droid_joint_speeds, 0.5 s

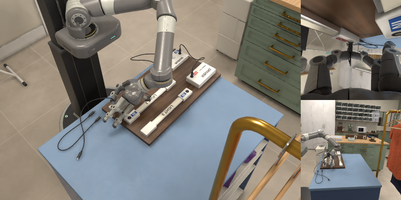R joints -52 79 -73 107 2 85 -16, 425 -157 928, -57 -59 -58, 74 -68 -3, 0, tips 0 -14 156, 30 104 173, 0 8 158, -30 104 172. Torso joints 768. Base. Camera 1172 -621 1988, -46 43 -77, 72 70 -3

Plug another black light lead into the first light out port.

[0.01, 0.02, 0.02, -0.01, 0.02, -0.01, 0.02, 1.00, 0.000, 0.000, 0.000, 0.000, 0.000, 0.000, 0.000, 0.000, 0.000, 0.000, -0.008, 0.003, -0.001, 0.000, 0.000, 0.000]
